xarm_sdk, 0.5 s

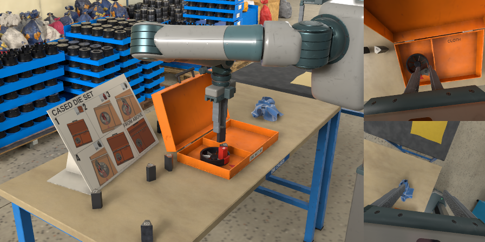R 469 -500 1159, 0 0 -100, -94 -35 0, 128. L 428 171 922, 0 0 -100, 16 -99 0, 27. Base. Camera -526 1278 1589, 66 -63 -40, -69 -72 0
right.set_servo_cartesian([469.1, -499.8, 1159.0, -179.9, -0.1, -69.7])
right.set_gripper_position(850)
left.set_servo_cartesian([428.5, 170.7, 922.1, 179.8, 0.0, 9.3])
left.set_gripper_position(178)
base.move(0.0, 0.0, 0.0)

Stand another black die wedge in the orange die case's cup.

right.set_servo_cartesian([469.3, -500.0, 1158.9, -179.9, -0.1, -69.7])
left.set_servo_cartesian([428.3, 170.8, 870.5, 179.8, 0.0, 9.3])
left.set_gripper_position(110)
